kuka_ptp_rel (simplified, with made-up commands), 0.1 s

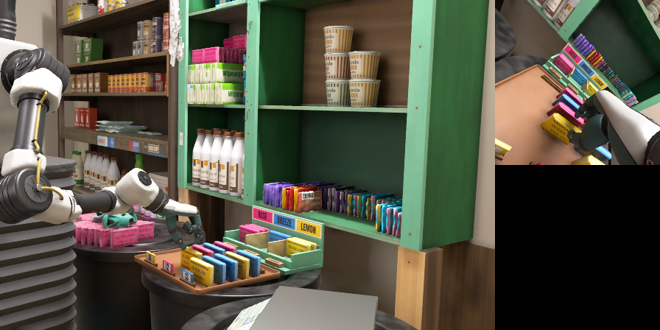R joints -29 29 123 -16 -46 44, 351 -363 718, 22 -18 -96, 94 -21 26, 14, tips 15 27 124, 16 68 126, 6 44 74, -10 40 66, -22 39 59. Torso joints 263. Base. Camera -635 -1417 1087, 75 65 -11, 66 -75 2

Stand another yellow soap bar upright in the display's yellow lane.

PTP_REL {A1 0.20, A2 -0.19, A3 -0.06, A4 0.10, A5 -0.06, A6 -0.29}
